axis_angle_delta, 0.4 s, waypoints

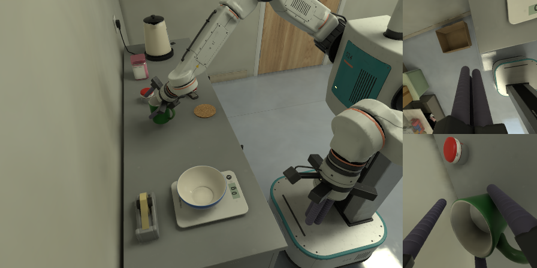R 786 -282 891, 47 -52 -71, -88 -31 -35, 91. L 471 366 973, 21 11 -97, -3 -99 -12, 8. Camera 758 614 1524, -13 -72 -68, -98 22 -4

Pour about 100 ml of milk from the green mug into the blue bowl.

right position: -2.6 8.7 4.1; rotation: 0.01 0.01 1.00 15.5; gripper: 8.1
left position: 0.0 0.0 0.0; rotation: -0.31 -0.95 -0.05 0.1; gripper: 0.0
